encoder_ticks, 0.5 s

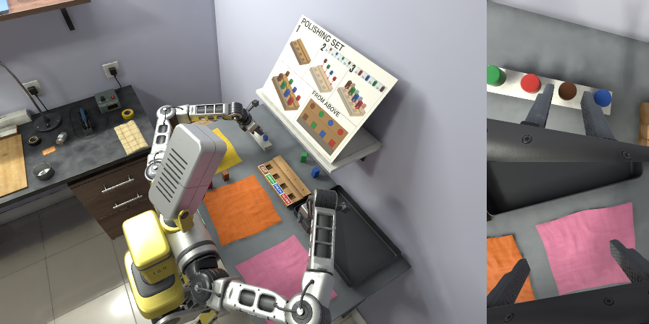R joints 132 48 -109 101 -61 98 -130, 408 -225 968, 0 0 -100, 0 -100 0, 110. L joints 97 68 -92 97 -105 63 -147, 560 370 854, 57 0 -82, 1 -100 0, 38. Torso joints 237. Base. Camera 11 -500 1881, 30 55 -78, 88 -48 -1
3550,2596,804,3198,1355,3160,571,110,3151,2821,996,3148,854,2769,375,38,237,0,0,2048

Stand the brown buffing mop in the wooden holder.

3550,2596,804,3197,1355,3160,571,110,3121,2796,989,3109,844,2730,371,38,237,0,0,2048
